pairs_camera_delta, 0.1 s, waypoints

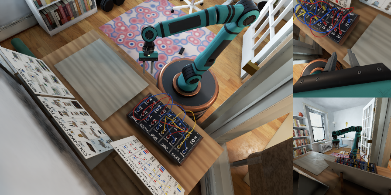R 8 -161 1107, -2 88 48, -100 2 -7, 34. Base. Camera 1113, 6 -44 -89

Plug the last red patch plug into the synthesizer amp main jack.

position x=-1 y=-74 z=-8 rotation rx=+0.4 ry=+0.0 rz=+0.1 grip=+4 | base forward=+0 left=+0 turn_left=+0.0
